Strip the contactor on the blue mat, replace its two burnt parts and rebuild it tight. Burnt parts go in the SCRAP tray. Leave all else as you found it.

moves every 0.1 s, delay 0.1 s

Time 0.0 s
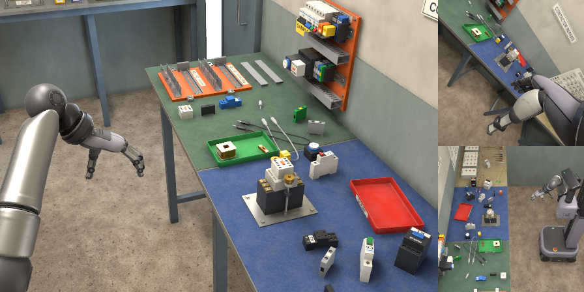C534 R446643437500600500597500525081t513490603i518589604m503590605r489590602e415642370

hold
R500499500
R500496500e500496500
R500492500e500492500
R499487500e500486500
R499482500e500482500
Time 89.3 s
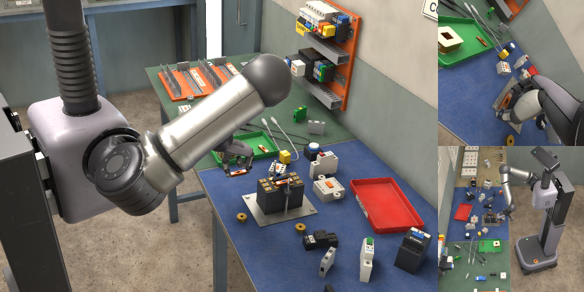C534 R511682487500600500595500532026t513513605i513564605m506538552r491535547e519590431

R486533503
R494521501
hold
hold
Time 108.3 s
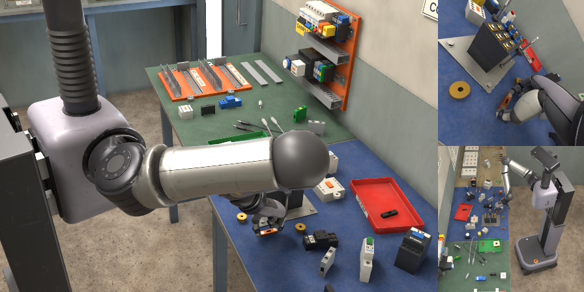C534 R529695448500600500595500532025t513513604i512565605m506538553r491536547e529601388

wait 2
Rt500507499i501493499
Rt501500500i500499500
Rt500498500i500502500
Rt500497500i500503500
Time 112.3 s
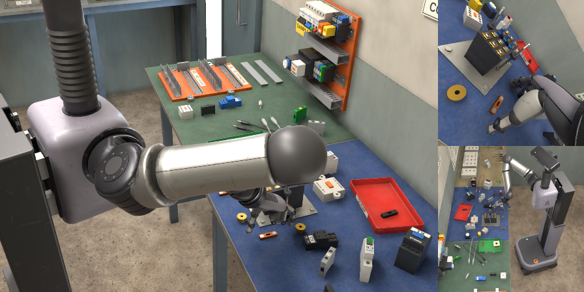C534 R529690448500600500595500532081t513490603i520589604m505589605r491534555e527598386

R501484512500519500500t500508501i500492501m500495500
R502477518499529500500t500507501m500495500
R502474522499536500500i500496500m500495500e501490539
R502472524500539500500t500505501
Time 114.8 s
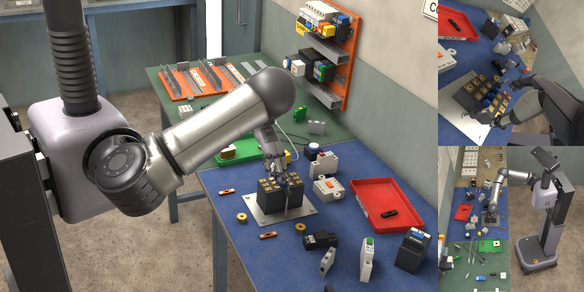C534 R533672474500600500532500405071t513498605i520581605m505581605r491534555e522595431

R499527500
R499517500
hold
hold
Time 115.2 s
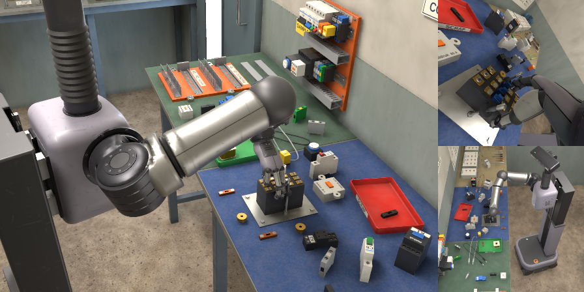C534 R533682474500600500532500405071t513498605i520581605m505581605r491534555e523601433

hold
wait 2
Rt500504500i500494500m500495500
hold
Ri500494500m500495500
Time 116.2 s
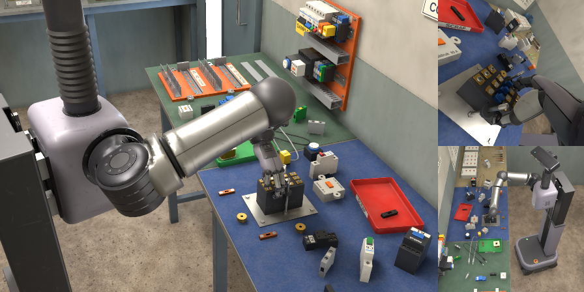C534 R533682474500600500532500405056t513504605i520572605m505572605r491534555e523601433

Rt500506500i500496500m500497500
Rt501522498i499488499m500490498r500500498
Rt502536493i499480497m500483496
Rt503539491i499479497m499481495r500500498
Rt503540489i499477496m499479495r500500498
R499499500i498477496r500500498
Rr500500498
Rr500500498
hold
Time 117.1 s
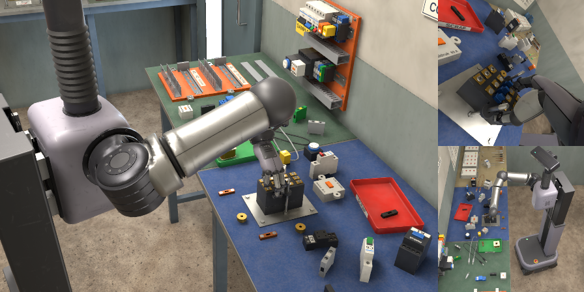C534 R533683474500600500532500405052t513506605i520571605m505571605r491534551e523601433

Rr500500498
R499497500
R499487500t503540489r500501498
R499474500
R499458500
R499447501r500501499
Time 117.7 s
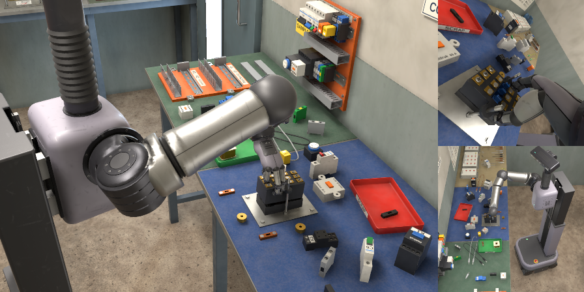C534 R533679474500600500532500405052t513506605i519571605m505571605r491535548e523599432

R498441501e489467489
R497443503500498500500e484465493
R493458509500492499500
R488476517501484499500
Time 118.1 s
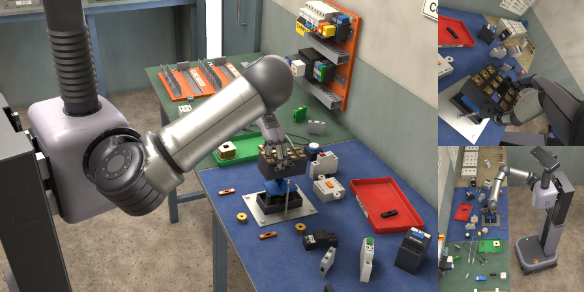C534 R533659475500600500533500405052t513506605i519571605m505571605r491536547e519588428

R481496528501474498500
R477511536501467498500
R476527537501466498500
R478538533502469498500
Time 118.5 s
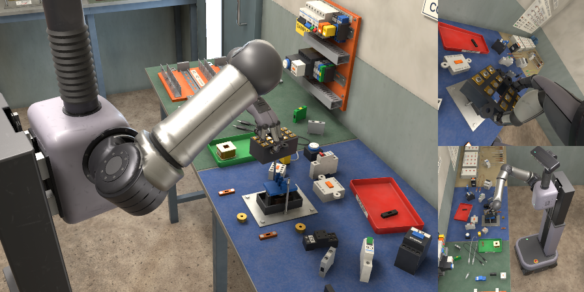C534 R528655483501600501558500418052t513506605i519571605m505571605r491536547e515584433

R481548528502474498500
R484553523502478499500
R487555519502482499500
R489553516502485499500
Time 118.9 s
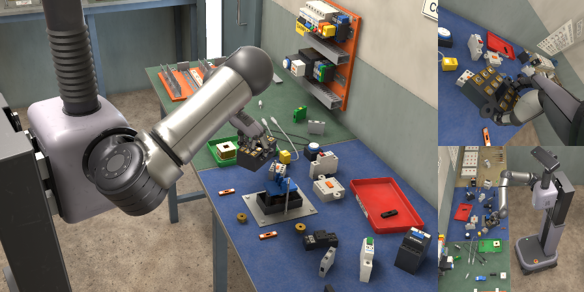C534 R521672494503600503582500443052t513506605i519570605m505571605r491536547e513591442

R493543510501490500500
R496530505501495500500
R498515501
hold
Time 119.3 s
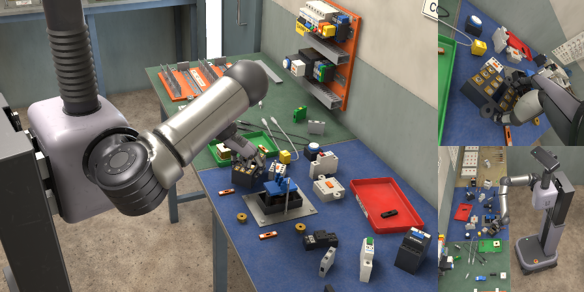C534 R518688499502600505590500455052t513506605i519570605m505571605r491536547e512600449

R499500499
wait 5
R500499499
hold
hold
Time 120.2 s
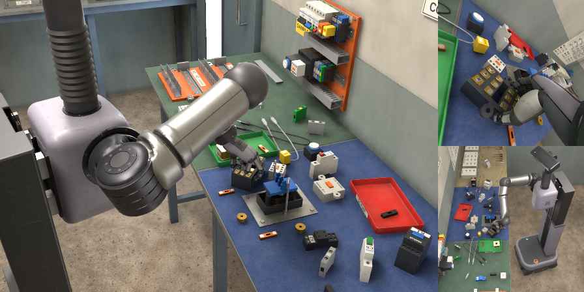C534 R518690499502600505590500456052t513506605i519570605m505571605r491536547e512601449

hold
Rt502531494i499483498m500484497
Rt500511500i500494500m500495500
Rt500499500i500501500m500501500
Rt500498500i500502500m500502500
Rt500498500i500504500m500503500
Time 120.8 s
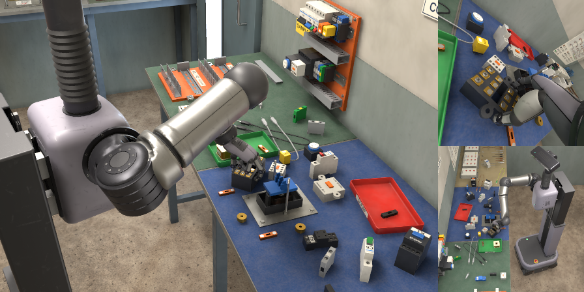C534 R518690499502600505590500456054t512504605i520571605m505571605r491536547e512601449

Rt500497500i500504500m500504500
Rt501492499i500509500m500509500r500499503
Rt500495500i500505500m500506500r500499504
Rt500498500m500503500r500499505
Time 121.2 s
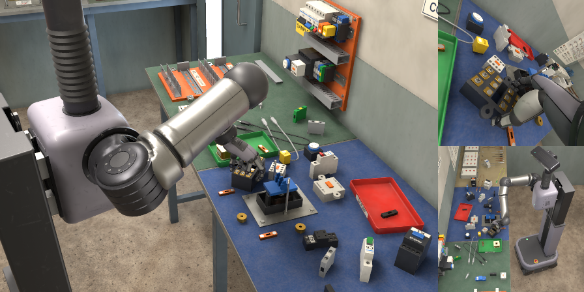C534 R518690499502600505590500456068t513498604i520579606m505579605r491535549e512601449

Rt500501500r500499504
Rt500502500r500499504
hold
hold
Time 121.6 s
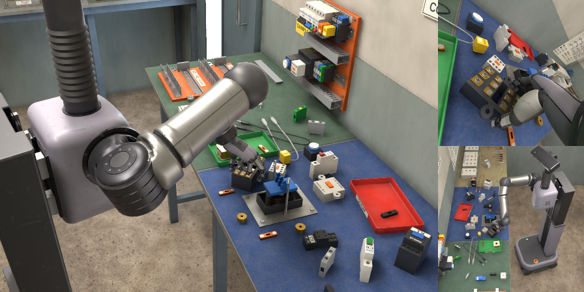C534 R518690498502600505590500456069t512499604i520580606m505580605r491534554e512601449

R499485499t500496500i500505500m500504500
R500469499500499500500t500492499i500509499m500508500
R503452496500496500500i500507499
R507445492499492500500
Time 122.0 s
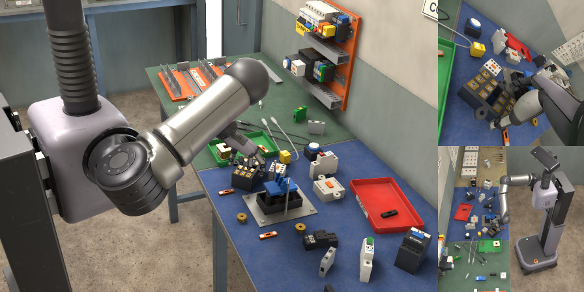C534 R518683498502600505590500456080t512493604i520587605m505585606r491534555e512598448

R510447488499488500500
R513456484499485500500m500501500
R520473478498478500500
R527489471497471501500
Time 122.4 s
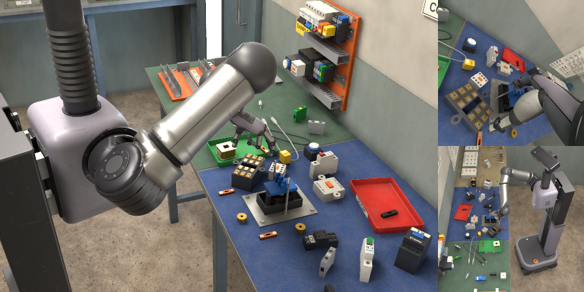C534 R522666494502600505596500471081t512491603i520588605m505588605r491534555e514586436

R531503466497466500500
R531512465498466500500
R527518468498468500500
R523519473498472500500
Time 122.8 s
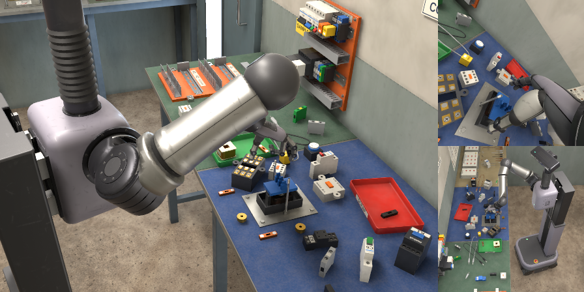C534 R534667482500600502599500511081t512491603i520588605m505588605r491534555e520583417

R514513483498482500500
R506506492
hold
R499500501500500499500
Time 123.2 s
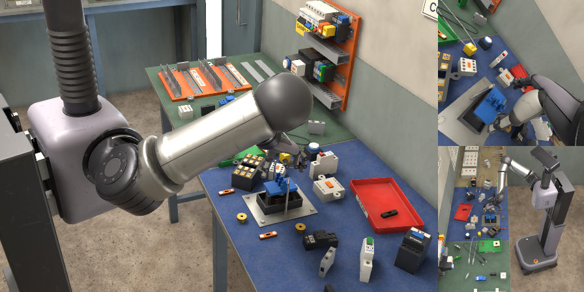C534 R539671476499600500595501532081t512491603i520588605m505588605r491534555e524586405

hold
hold
R499512501
R498524502
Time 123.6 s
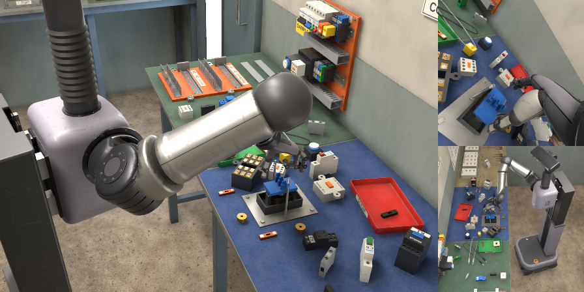C534 R539672476500600500595500532081t512491603i520588605m505588605r491534555e524586405

R498530502
R499527502
R499517501
hold
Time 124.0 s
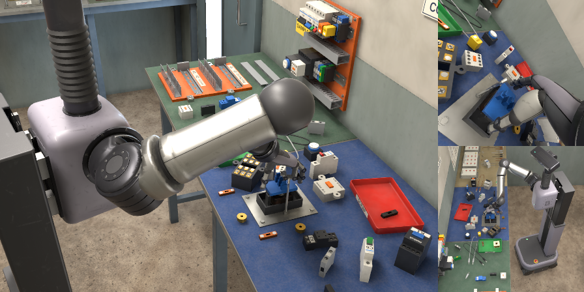C534 R538682476500600500595500532081t512491603i520588605m505588605r491534555e526590409

R499501500
hold
R499500500
Rt500508501i500494501m500496500
Rt500509501i500493501
Rm500496500
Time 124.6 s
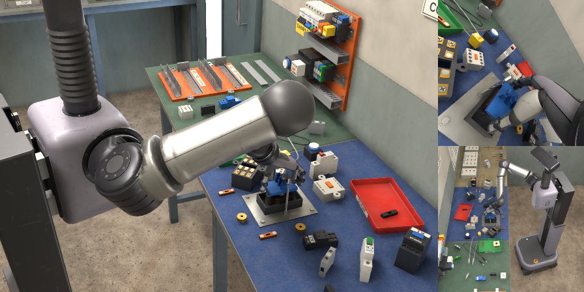C534 R538683476500600500595500532081t512493604i520586605m505587605r491534555e526592410

Rt500506500m500495500
Rt500500501i500501500
Rm500495500
Rt500509501i500496501m500498500
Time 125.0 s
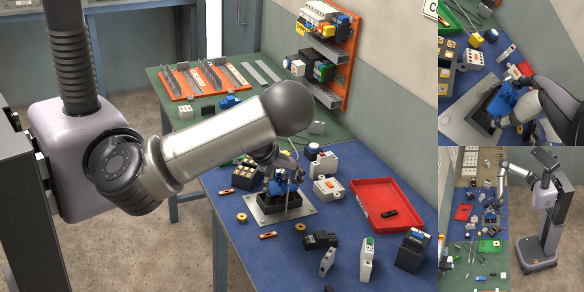C534 R538683476500600500595500532073t512497605i520583605m505582605r491534555e526592410

Rt501518500i500493501m500496500r500500498
Rt501523499i500491501m500493500
Rt501519499i499490501m500491500r500500497
Rm500490500
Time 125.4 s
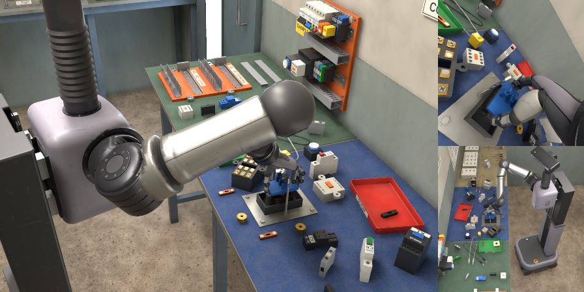C534 R538683476500600500595500532069t513501605i520583605m505583605r491534553e526592410

Rt500518500r500500498
Rr500500498
hold
R499497500m500491500r500500498
R499487500
R499475500r500501498
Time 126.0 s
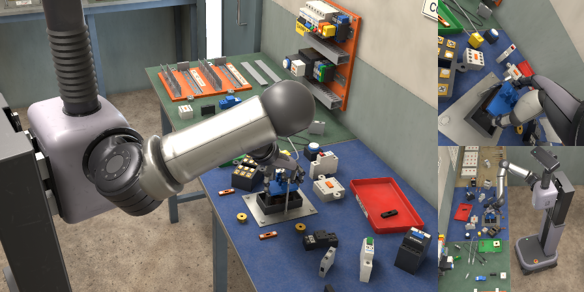C534 R538683476500600500595500532069t512501605i520582605m505582605r491534550e526592410

R499459500e491481483
R498450498500501500500e488478478
R497456491500504500500r500501499
R496470481500508500500
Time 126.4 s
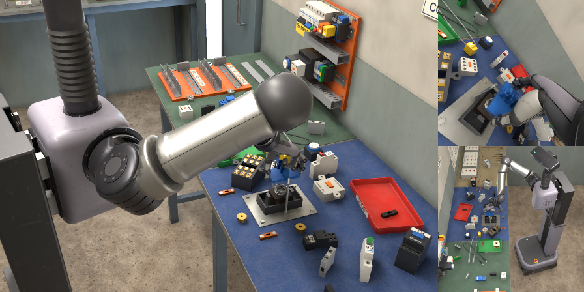C534 R539671476500600500595500531069t512501605i520582605m505582605r491535548e523585405

R494485466500515500500
R493495454499521500500
R492504452499523500500
R492514455499521500500
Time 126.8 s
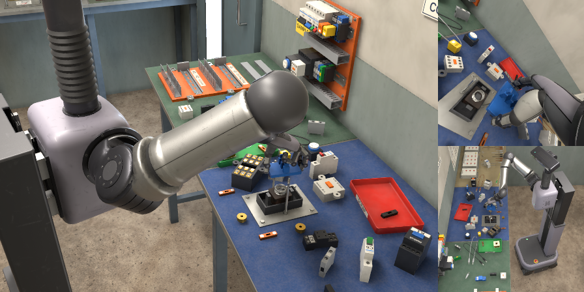C534 R537663465500600500599500515069t512501605i520582605m505582605r491536548e520581396

R493526458500520500500
R494536458500519500500
R494542458500519500500e512522493
R493545458499519500500e514525495
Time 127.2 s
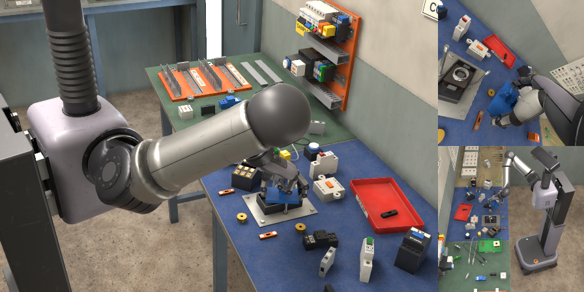C534 R535671449500600501599500490069t512501605i520582605m505582605r491536548e521584390

R494545461499518500500
R494544466499516500500
R496537478500511500500
R497528489
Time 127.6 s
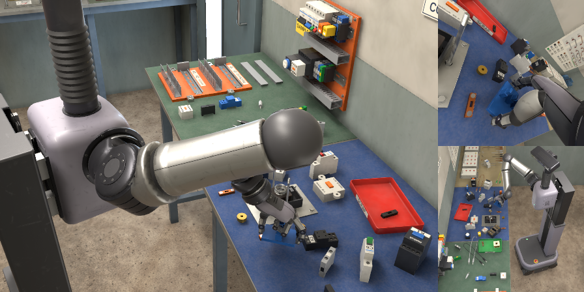C534 R533687435500600500595500468069t512501605i520582605m505582605r491536548e526593389

R499515497
R499506500
hold
hold
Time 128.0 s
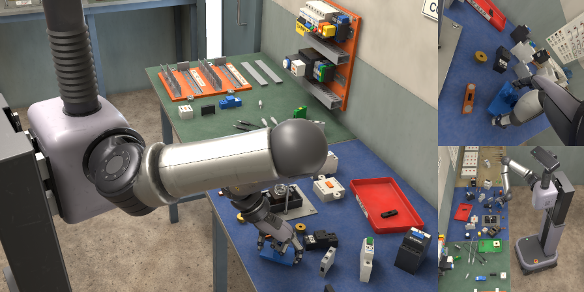C534 R532695432500600500593500463069t512501605i520582605m505582605r491536548e528598391

hold
hold
R499499501
hold
hold
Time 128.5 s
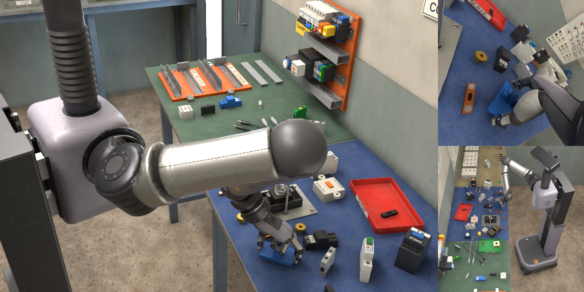C534 R532695432500600500593500463069t512501605i520582605m505582605r491536548e528598391

Rt500509500i500495501m500495500
Rt499500500i500499500m500499500
Rt500499500i500502500m500502500
Rt500498500i500503500m500503500
Rt500497500i500504500m500504500
Rt500494500i500503500m500504500r500499502
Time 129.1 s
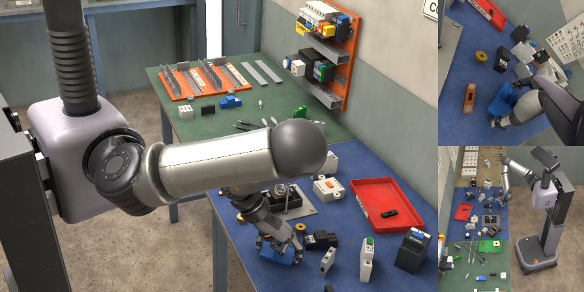C534 R532695432500600500593500463074t512498604i520584605m505584605r491536548e528598391

Ri500501500m500501500r500499504
Rt501497500i500499500r500498505
Rr500499505
hold
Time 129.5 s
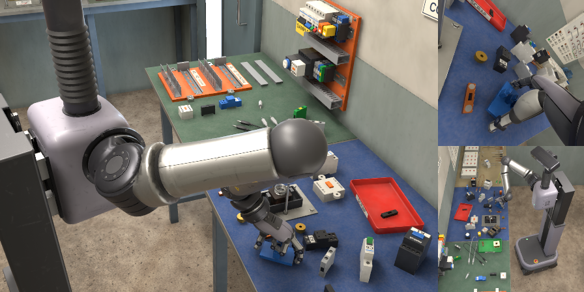C534 R532695432500600500593500463081t512492604i520586605m505587605r491534551e528598391

Rr500500502
hold
Rr500500501
hold
R499496501
R499491501
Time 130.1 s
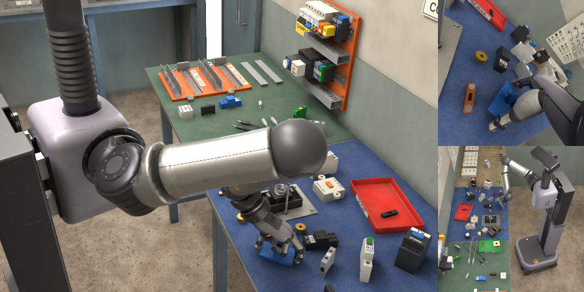C534 R532695432500600500593500463081t513492604i520586605m505587605r491534555e528598391

R499485501
R499483501
R499485501
hold
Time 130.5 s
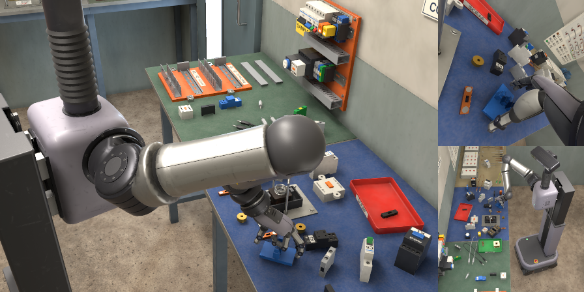C534 R532690432500600500593500463081t513492604i520586605m505587605r491534555e527595389

hold
hold
hold
R500487504500499500500t500510500i500491500m500492500
R501474510500496500500t500513500i500487500m500488500e492488491
